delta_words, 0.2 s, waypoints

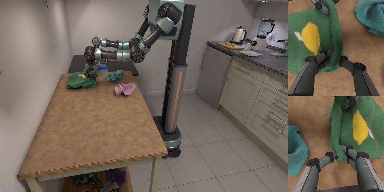R -393 549 1343, -8 93 -36, -94 -19 -30, 1, tips 0 -3 144, 12 15 148, -12 16 145. L -371 550 1204, -11 92 37, 99 12 0, 1, tips 0 5 144, 12 -12 148, -12 -16 144. Base. Camera 632, 3 50 87, 100 -5 0

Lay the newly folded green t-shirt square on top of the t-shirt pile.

R right 2 down 1 away 1 tipright 1 close 1t500523485i500474488m500482492 L right 3 tipaway 0 close 1t500476484i500527486m500513494 B500500500
